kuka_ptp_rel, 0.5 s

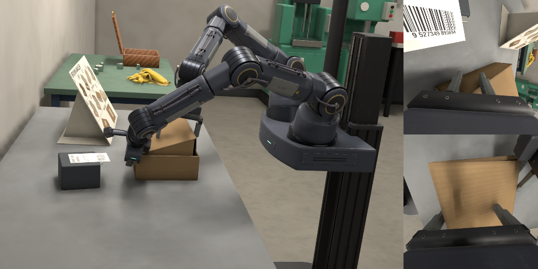R joints -23 64 22 76 -51 58 -25, 507 105 908, 16 1 -99, 99 4 16, 110. L joints 17 68 7 54 24 58 -31, 654 159 857, 14 -70 -70, -11 -71 70, 40. Torso joints 547. Base. Camera 661 1673 1392, -14 -95 -28, -99 13 8

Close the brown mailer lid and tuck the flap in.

R: PTP_REL {A1 -0.18, A2 -1.45, A3 0.22, A4 3.68, A5 -1.68, A6 -1.75, A7 2.92}
R: GRIP(109.7)
